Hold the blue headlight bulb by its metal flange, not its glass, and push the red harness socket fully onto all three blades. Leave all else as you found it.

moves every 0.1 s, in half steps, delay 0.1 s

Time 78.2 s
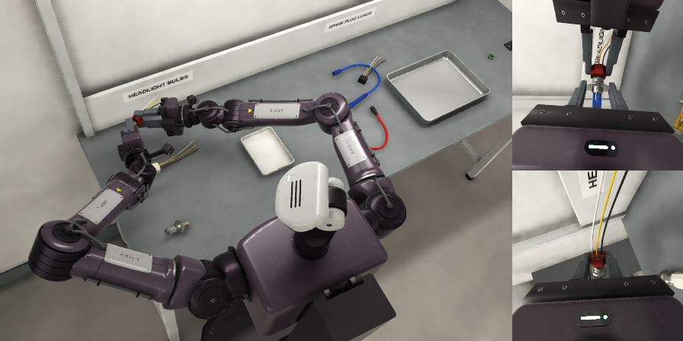C559 R434780454402520500520596480029e572738436 L432779446472527592520595478041e426713323

R494494476500494500500 L509496509
R492488475488498506500 L510502506
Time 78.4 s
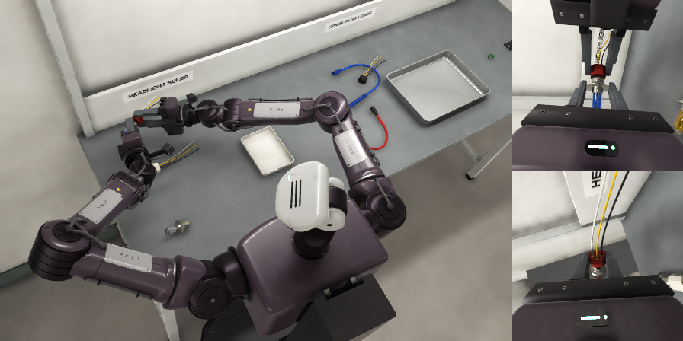C559 R434780454402522499521596484029e571737436 L432779447472527592520595478041e426713323

R492488475482498509500 L512504505499504498500
R494488474482498509500 L513502507
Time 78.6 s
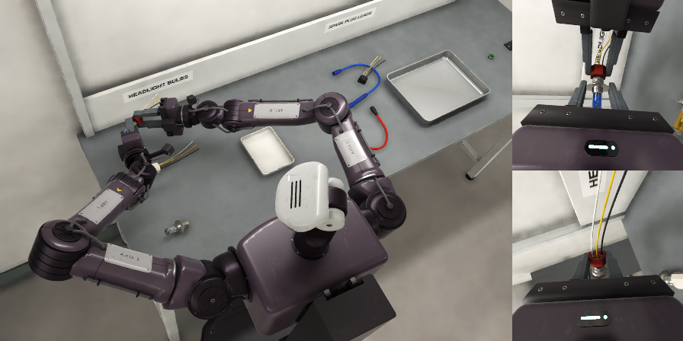C559 R434780453402520500519596479029e571738436 L432779446472527592520595478041e426714324

R494492474496494505500 L512496510500504500500
R494496471508490498500 L510492511503504501500
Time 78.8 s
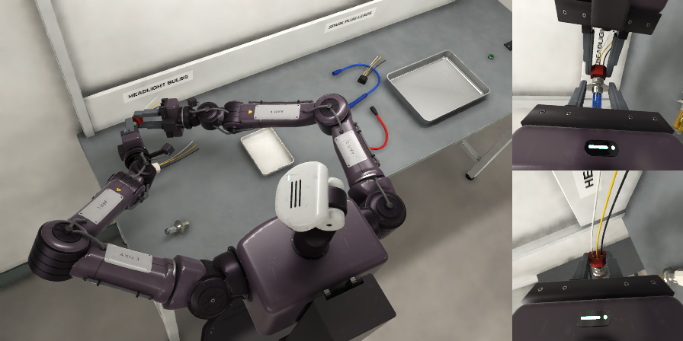C559 R434780453402518500518595474029e572739436 L432779446472528592520595478041e426713323

R494498471515488495500 L510492511
R492498471515488495500 L510492511502502499500
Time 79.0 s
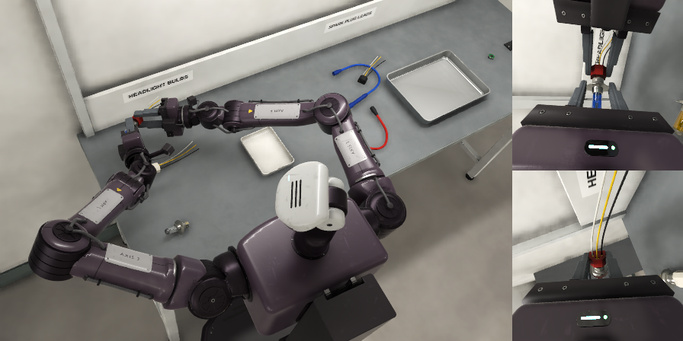C559 R434780453402520500519596479029e572739436 L432779447473527592520595478041e426713323

R493494472503492501500 L509498509
R492490475488496506500 L513504507499504498500
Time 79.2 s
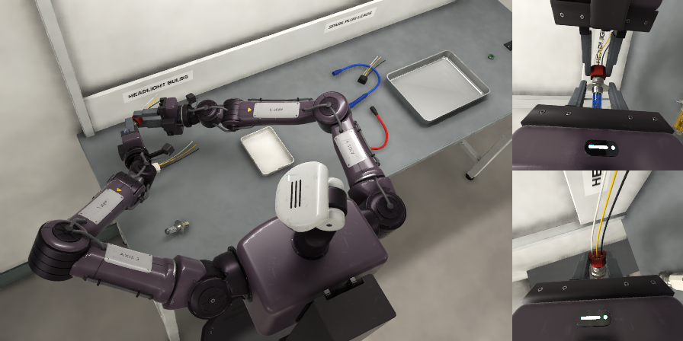C559 R434780453402521499521596484029e571737436 L432779446472527592520595479041e426713323

R492488475482498509500
R492486475482500509500
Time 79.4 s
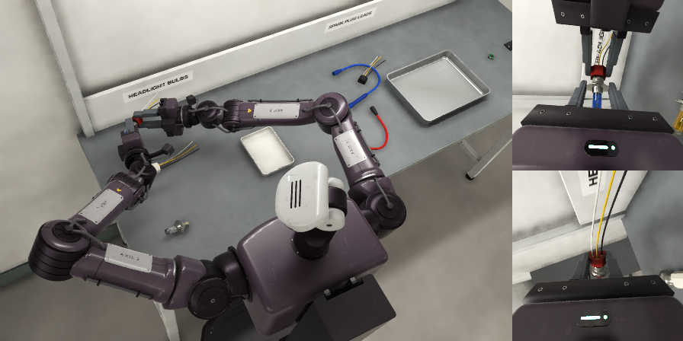C559 R434780453402520499520596479029e571738436 L432779446472527592521595478041e426713323

R493492472495496503500 L511498508500504500500
R494498471508490498500 L510492511503504501500
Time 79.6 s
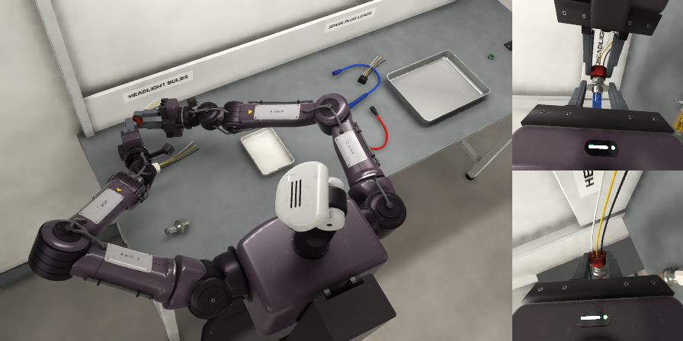C559 R434780453402519500518595475029e572739436 L432779446472527592521595478041e426713323

R494500471515488495500
R493498472515488495500
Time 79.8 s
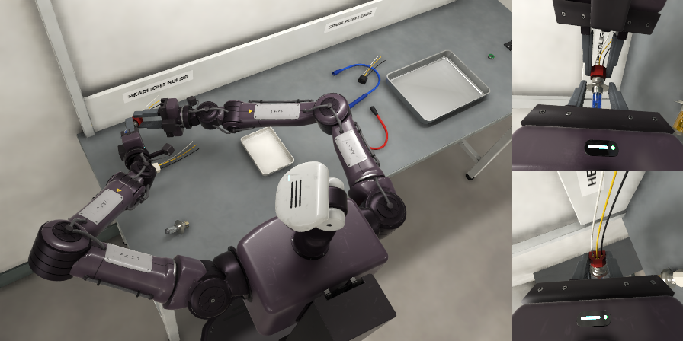C559 R434780453402520500519596480029e572738436 L432779446472527592520596478041e426713323

R493492472503492501500 L509496509500502500500e499504512
R491488473488496506500 L513502507497504499500
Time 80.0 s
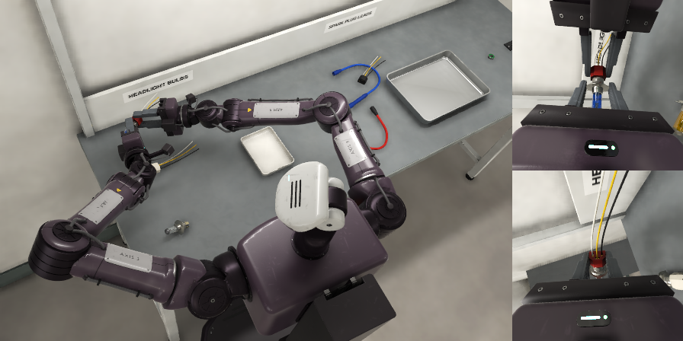C559 R434780453402522499521596485029e571737436 L432779447472527592520596479041e426713324

R491488473482498509500 L513504507
R492488475482500509500
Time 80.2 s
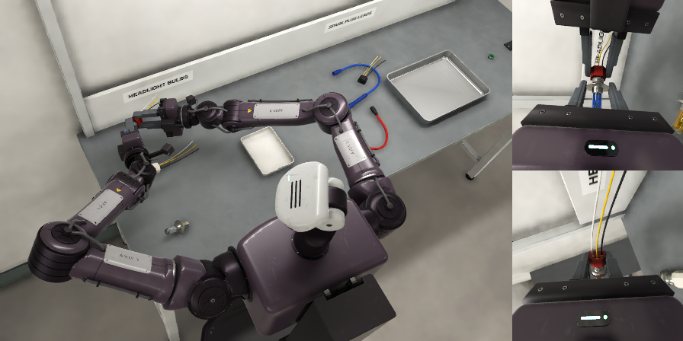C559 R434780453402520499520596479029e571738436 L432779446472527592520595478041e426714323

R494492474493496504500e485504497 L512498510502504499500
R494498471508490498500 L510492511
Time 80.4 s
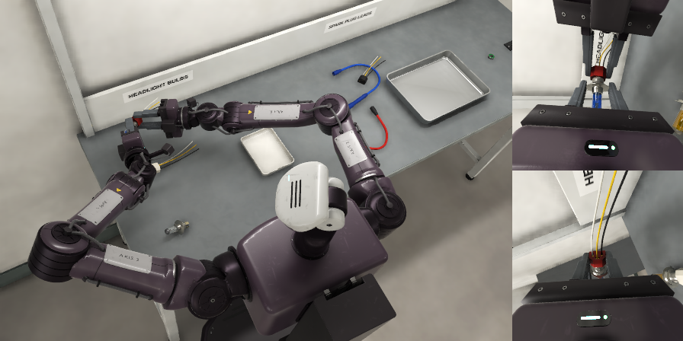C559 R434780453402518500518595474029e572739436 L432779446472527592520595478041e425714323

R494498470515488495500
R494498471515488495500
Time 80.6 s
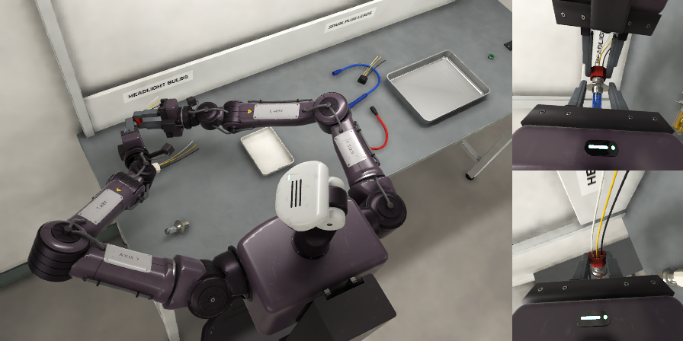C559 R434780452402520500520596479029e571738436 L432779446473527592520595478041e425714323

R493492472503492501500 L510496511
R492488475488496508500 L511502508500502500500
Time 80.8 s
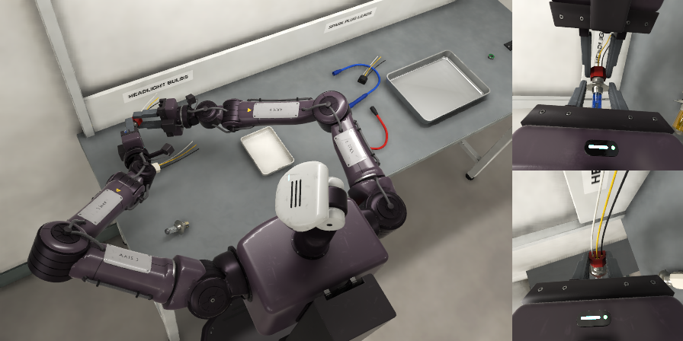C559 R434780452402522499522596484029e571736436 L432779446473527592521595478041e425714323

R492488475482498509500 L513504507
R492488475482498509500 L511502508
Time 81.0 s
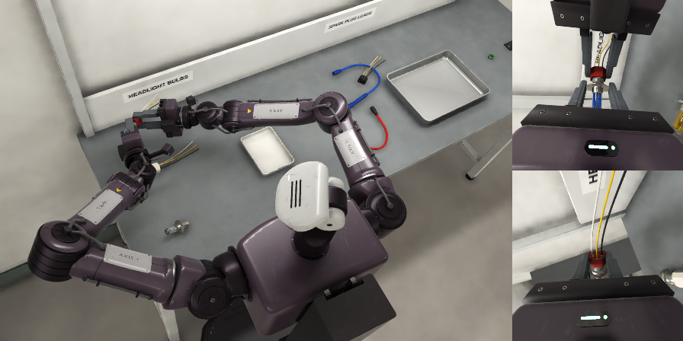C559 R434780452402520499519596479029e571737436 L432779446472527592520595478041e425714323

R493492472496496505500 L511496508
R494496471508492498500 L510490511502504499500
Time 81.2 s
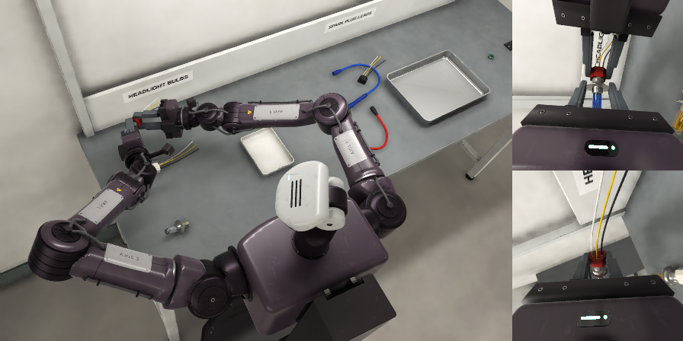C559 R434780452402518500518595475029e571738436 L432779446472528592520595478041e426714323

R494498471515488495500
R493500472515488495500
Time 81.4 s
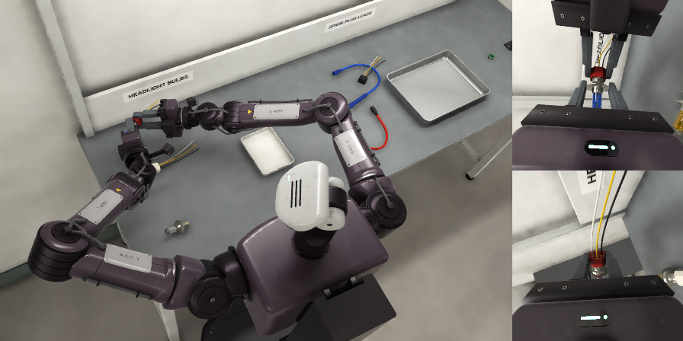C559 R434780452402520500520596480029e571737436 L432779446472527592520595478041e426714323

R492494475504492500500 L510498511
R492490475492496506500 L511502508500504500500
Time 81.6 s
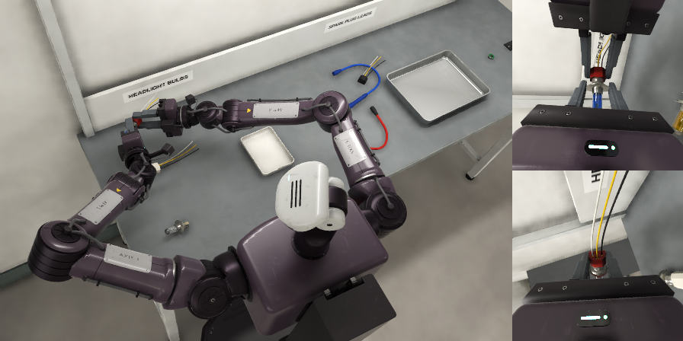C559 R434780452402522499521596484029e571736436 L432779446472527592521595478041e425714323

R492486475486498507500 L513502507
R492486475486498507500
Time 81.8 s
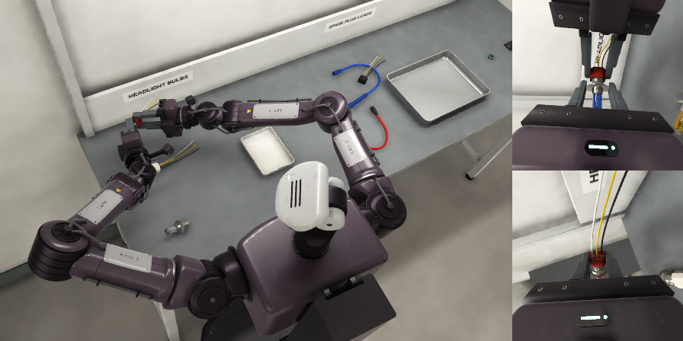C559 R434780452402520500520596481029e571737436 L432779446472527592520595478041e425714323

R494488474494494505500 L511498508
R494492474501492502500 L512496510
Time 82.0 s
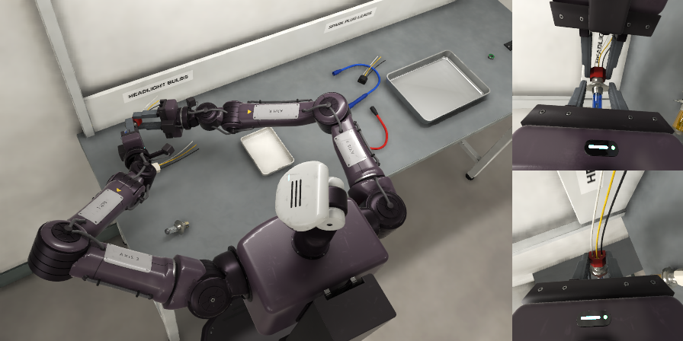C559 R434780452402520500519596478029e571737436 L432779446472527592520595478041e426714323

hold
hold
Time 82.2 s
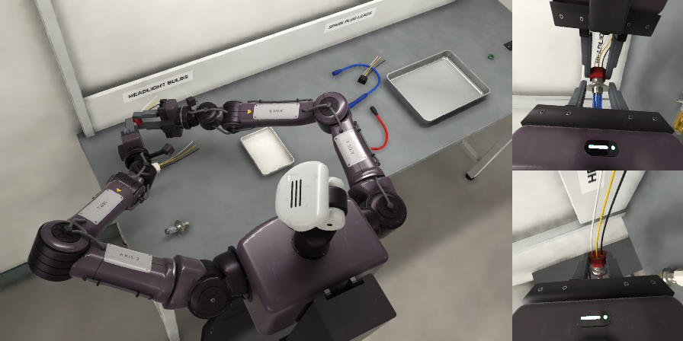C559 R434780452402520500520596479029e571737436 L432779446472527592520595478041e426714323

hold
R494494479 L508496507
R495494482499494503500 L507498505
R498494487501496502500 L507498505500502500500
